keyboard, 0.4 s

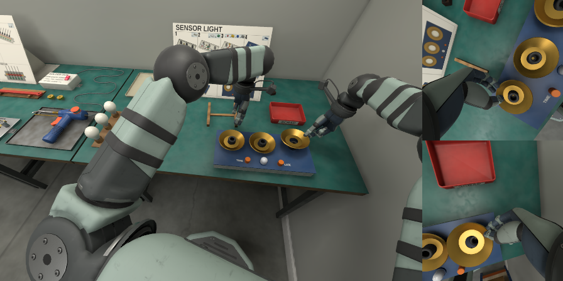R 338 464 359, -70 66 -27, 61 75 27, 0, tips 13 36 104, 18 46 105, 6 44 105, -8 35 47. L 95 447 404, -28 73 -62, -26 -68 -68, 15, tips 12 -26 104, 20 -53 105, 5 -53 105, -8 -34 56. Base. Head 22 54. Camera 546, 0 81 58, 100 0 0

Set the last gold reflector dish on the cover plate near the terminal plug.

R> d5 f2 s8 i5 j2
